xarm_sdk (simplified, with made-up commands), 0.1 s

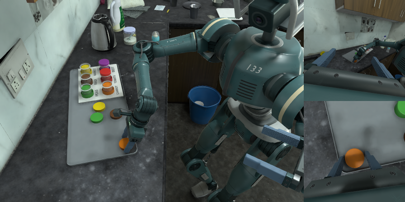R 527 -88 881, 41 -11 -91, -23 -97 1, 64. L 346 316 1240, 47 -88 -7, -88 -45 -16, 110. Base. Camera 682 512 1652, -30 -68 -67, -91 42 -1
right.set_servo_cartesian([527.1, -88.5, 880.6, 179.4, -25.0, -13.3])
right.set_gripper_position(492)
left.set_servo_cartesian([345.9, 316.2, 1239.9, -113.1, -79.7, -129.4])
left.set_gripper_position(850)
base.move(0.0, 0.0, 0.0)

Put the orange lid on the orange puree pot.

right.set_servo_cartesian([527.3, -88.8, 880.6, 179.7, -24.5, -13.4])
right.set_gripper_position(469)
base.move(-0.1, 0.0, 0.0)
